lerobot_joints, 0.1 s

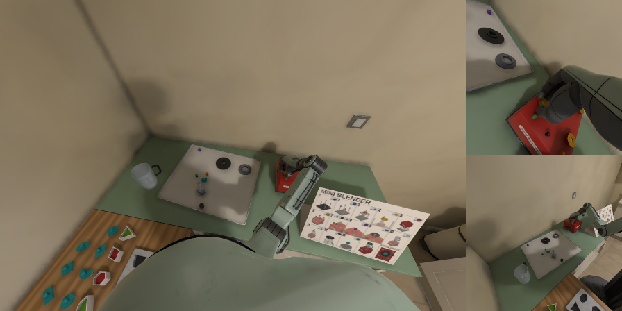R joints 69 29 81 29 -85 -48, 404 -546 143, 0 0 -100, 96 -29 1, 15, tips 19 40 147, 31 74 149, 8 74 149, -14 51 68. Torso joints 767. Base. Head -29 49. Camera 98 -38 894, 57 -31 -76, -48 -88 0
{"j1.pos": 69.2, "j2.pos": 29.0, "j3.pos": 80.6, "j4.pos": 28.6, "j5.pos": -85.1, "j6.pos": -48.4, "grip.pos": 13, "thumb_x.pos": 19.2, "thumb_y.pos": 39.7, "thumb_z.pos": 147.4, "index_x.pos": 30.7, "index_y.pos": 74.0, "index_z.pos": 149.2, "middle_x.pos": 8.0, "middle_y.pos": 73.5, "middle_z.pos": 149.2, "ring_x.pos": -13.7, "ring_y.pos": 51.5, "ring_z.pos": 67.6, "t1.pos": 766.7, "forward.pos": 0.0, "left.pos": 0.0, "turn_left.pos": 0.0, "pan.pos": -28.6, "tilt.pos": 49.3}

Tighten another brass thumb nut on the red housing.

{"j1.pos": 66.6, "j2.pos": 24.8, "j3.pos": 87.5, "j4.pos": 18.8, "j5.pos": -80.1, "j6.pos": -29.7, "grip.pos": 0, "thumb_x.pos": 21.1, "thumb_y.pos": 60.6, "thumb_z.pos": 140.4, "index_x.pos": 28.7, "index_y.pos": 64.0, "index_z.pos": 146.1, "middle_x.pos": 7.0, "middle_y.pos": 63.0, "middle_z.pos": 145.2, "ring_x.pos": -13.7, "ring_y.pos": 52.0, "ring_z.pos": 67.1, "t1.pos": 766.6, "forward.pos": 0.0, "left.pos": 0.0, "turn_left.pos": 0.0, "pan.pos": -28.6, "tilt.pos": 49.3}
